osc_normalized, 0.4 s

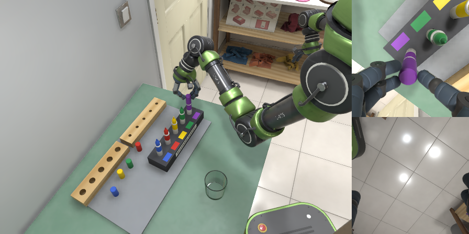R 660 -186 82, 0 0 -100, 100 0 0, 126, tips 0 -75 146, 12 74 147, -12 74 147. L 549 424 168, -3 -5 -100, 3 100 -5, 20, tips 0 18 145, 12 -20 147, -12 -19 146. Base. Camera -204 572 935, 64 -8 -76, -20 -98 -8

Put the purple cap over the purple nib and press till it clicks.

[0.000, 0.000, 0.000, 0.000, 0.000, 0.000, -1.00, 0.000, 0.000, 0.000, 0.000, 0.000, 0.000, 0.000, 0.000, 0.000, 0.001, -0.010, 0.101, 0.069, -0.035, 0.000, 0.59, 0.000, 0.013, 0.000, 0.000, 0.000, 0.000, 0.000, 0.000, 0.000, 0.000, 0.000, 0.000]
